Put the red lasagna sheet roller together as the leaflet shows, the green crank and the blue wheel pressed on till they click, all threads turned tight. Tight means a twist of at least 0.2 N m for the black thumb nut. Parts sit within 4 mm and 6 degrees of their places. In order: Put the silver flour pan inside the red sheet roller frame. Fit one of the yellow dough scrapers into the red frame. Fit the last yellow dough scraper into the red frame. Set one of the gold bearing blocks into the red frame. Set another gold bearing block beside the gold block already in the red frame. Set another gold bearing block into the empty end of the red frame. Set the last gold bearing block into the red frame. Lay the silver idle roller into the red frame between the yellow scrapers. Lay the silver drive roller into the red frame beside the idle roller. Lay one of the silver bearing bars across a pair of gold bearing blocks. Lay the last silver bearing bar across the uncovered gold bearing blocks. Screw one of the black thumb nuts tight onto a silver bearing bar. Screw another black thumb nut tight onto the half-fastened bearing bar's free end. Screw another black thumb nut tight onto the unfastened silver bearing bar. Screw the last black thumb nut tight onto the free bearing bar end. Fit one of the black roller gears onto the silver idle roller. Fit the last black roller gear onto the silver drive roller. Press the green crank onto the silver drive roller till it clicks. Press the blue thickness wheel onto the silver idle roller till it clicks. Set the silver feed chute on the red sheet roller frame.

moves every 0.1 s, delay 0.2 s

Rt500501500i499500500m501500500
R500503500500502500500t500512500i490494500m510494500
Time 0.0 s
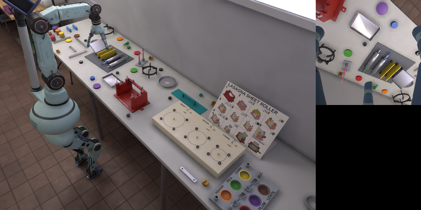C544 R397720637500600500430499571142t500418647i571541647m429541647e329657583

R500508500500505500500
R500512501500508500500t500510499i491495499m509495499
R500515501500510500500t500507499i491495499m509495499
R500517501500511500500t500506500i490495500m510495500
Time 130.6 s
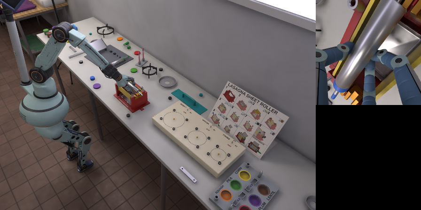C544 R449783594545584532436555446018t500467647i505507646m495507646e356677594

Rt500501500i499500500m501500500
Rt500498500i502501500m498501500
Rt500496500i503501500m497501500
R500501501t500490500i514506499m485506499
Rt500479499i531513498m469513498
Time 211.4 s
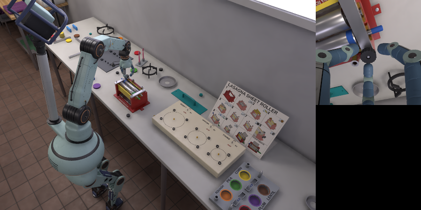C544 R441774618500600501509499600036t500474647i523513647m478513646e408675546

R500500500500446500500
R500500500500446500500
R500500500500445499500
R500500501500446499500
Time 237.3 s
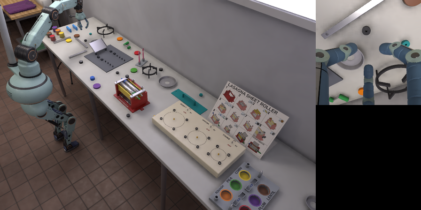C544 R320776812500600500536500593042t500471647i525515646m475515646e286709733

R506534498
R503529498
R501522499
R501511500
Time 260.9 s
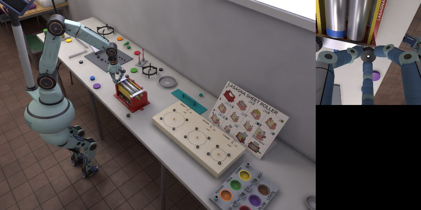C544 R423774603501600501407501463021t500482647i516509646m484508646e350665594

Rt500501500i499500500m500500501
Rt500498500i502501500m498501500
Rt500496500i503502500m496502500
Rt500494499i505504500m494503499
Rt500494500m495503500
Rt500497500i502502501m497503500
Rm499502500
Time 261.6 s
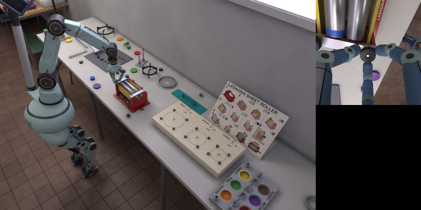C544 R423774603500600500407500463030t500476647i520511646m480510647e350665594

R501500500500488500500m500501500
R501500500499466500500t500501500
R501500500499452500500
R500500500500447500500i501500500
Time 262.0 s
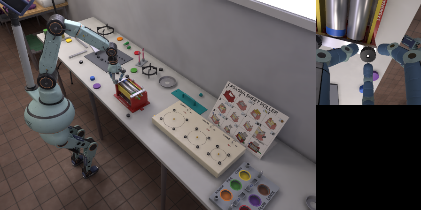C544 R423774603500600500410500456037t500473647i522513647m477513647e350665594

R500500500500446500500
R500500500500446500500
R500500500500446501500
R500500500500445501500
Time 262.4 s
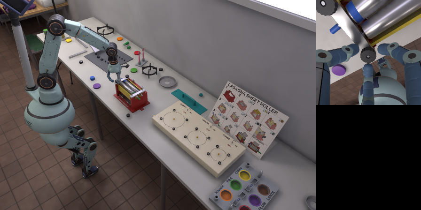C544 R424774603501600500466500406036t500474647i522513647m477513647e350665594

R500500500500446500500
R500500500500446500500
R500500500500446500500
R500500500500446500500
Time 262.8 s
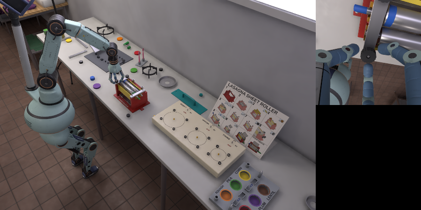C544 R424774603500600500546500411036t500474647i523513647m477513647e350665594

R500500500499446500500
R500500500499446500500
R500500500500446500500
R500500500500446501500
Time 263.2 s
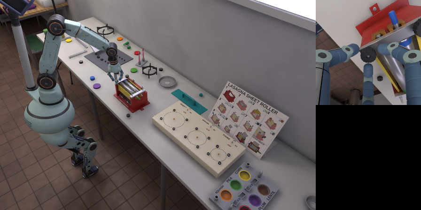C544 R423774603501600500596499473036t500474647i523513647m477513647e350665594

R500500500500446501500
R501500500500446500500
R500500500500446500500
R500500500499446500500
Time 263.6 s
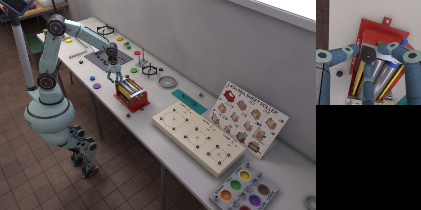C544 R423774603500600500585500552036t500474647i523513647m477513647e350665594

R500500500499446500500
R500500500500446500500
R500500500500446500500
R500500500500446500500
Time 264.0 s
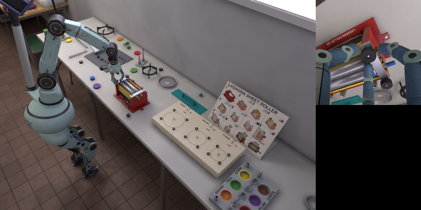C544 R424774603500600500520500598036t500474647i523513647m477513647e350665594

R500500500500445500500
R500500500499445500500
R500500500499458500500
R500500500500480500500
